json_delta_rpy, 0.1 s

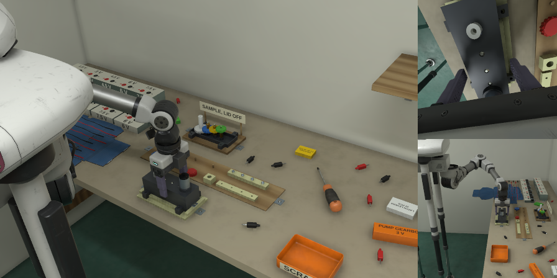R 617 -35 59, -1 -1 -100, 99 -14 -1, 76. Camera -229 -677 892, 72 44 -55, 49 -87 -6

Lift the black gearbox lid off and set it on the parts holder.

{"arm": {"position": {"x": -0.1, "y": 0.0, "z": -3.4}}}
